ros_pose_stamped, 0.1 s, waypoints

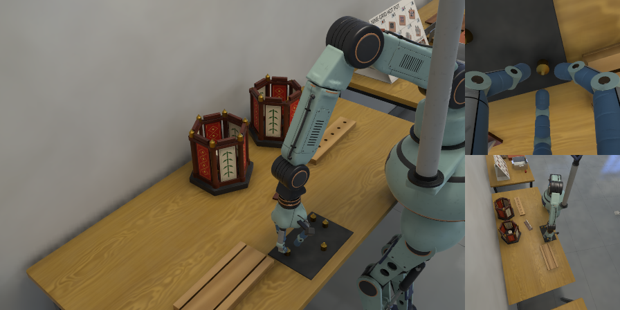R 181 466 52, -1 1 -100, 74 67 0, 32, tips 0 -24 146, 21 12 147, -21 12 147. Base. Camera -377 1266 1069, 55 -59 -59, -75 -66 -4
pose: {position: {x: 0.1806, y: 0.4662, z: 0.0524}, orientation: {x: -0.404, y: -0.915, z: -0.001, w: 0.004}}
gripper: {position: 0.0318}
thumb: {thumb_x: 0.0000, thumb_y: -0.0239, thumb_z: 0.1463}
index: {index_x: 0.0209, index_y: 0.0122, index_z: 0.1466}
middle: {middle_x: -0.0205, middle_y: 0.0117, middle_z: 0.1468}
base: {forward: 0.0000, left: 0.0000, turn_left: 0.000}

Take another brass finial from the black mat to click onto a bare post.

pose: {position: {x: 0.1821, y: 0.4675, z: 0.0284}, orientation: {x: -0.404, y: -0.915, z: -0.002, w: 0.004}}
gripper: {position: 0.0317}
thumb: {thumb_x: 0.0000, thumb_y: -0.0247, thumb_z: 0.1454}
index: {index_x: 0.0208, index_y: 0.0121, index_z: 0.1467}
middle: {middle_x: -0.0205, middle_y: 0.0116, middle_z: 0.1469}
base: {forward: 0.0001, left: -0.0002, turn_left: 0.000}
